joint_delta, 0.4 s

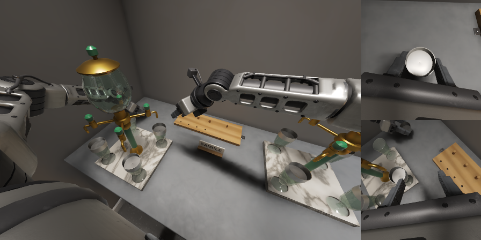R joints 95 3 -98 87 78 -45 26, 456 186 214, 27 59 -76, 91 -42 0, 73. L joints 80 68 -114 64 139 -26 -53, 546 501 49, 61 -19 -77, -30 -95 0, 58. Torso joints 483. Base. Head 25 43. Camera 115 35 511, 66 31 -68, 42 -91 0

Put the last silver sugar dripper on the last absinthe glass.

L512500572459507318346494 B500500500
